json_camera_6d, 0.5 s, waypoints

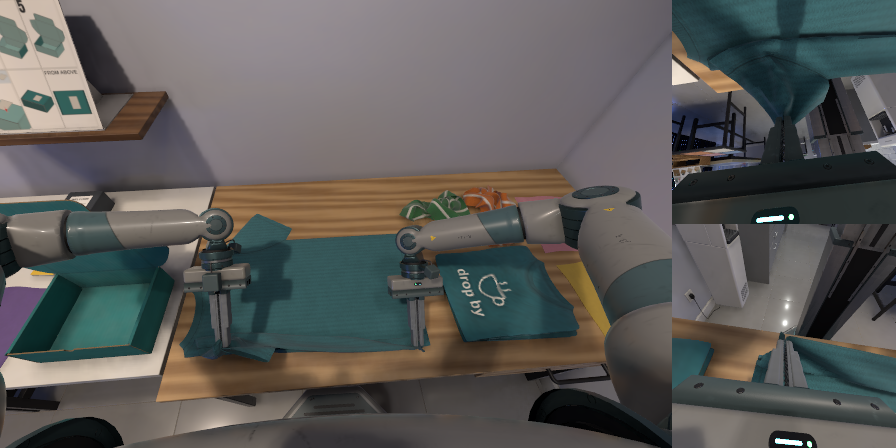R 209 297 678, 6 100 5, -100 6 -5, 3. L -251 259 589, 6 100 5, 100 -6 5, 3. Base. Head -3 52. Camera 1582, 0 -61 -79
{"right": {"position": [0.209, 0.297, 0.678], "rotation": [0.055, 0.043, -0.998, -0.997, 0.063, -0.052], "gripper": 0.003}, "left": {"position": [-0.251, 0.259, 0.589], "rotation": [-0.053, -0.043, 0.998, 0.997, -0.058, 0.051], "gripper": 0.003}, "base": [0.000, 0.000, 0.000], "head": [-0.050, 0.906]}

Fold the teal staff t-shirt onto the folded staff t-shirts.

{"right": {"position": [0.211, 0.334, 0.664], "rotation": [0.055, 0.041, -0.998, -0.997, 0.062, -0.052], "gripper": 0.002}, "left": {"position": [-0.248, 0.311, 0.560], "rotation": [-0.052, -0.039, 0.998, 0.997, -0.060, 0.050], "gripper": 0.001}, "base": [0.000, 0.000, 0.000], "head": [-0.049, 0.905]}
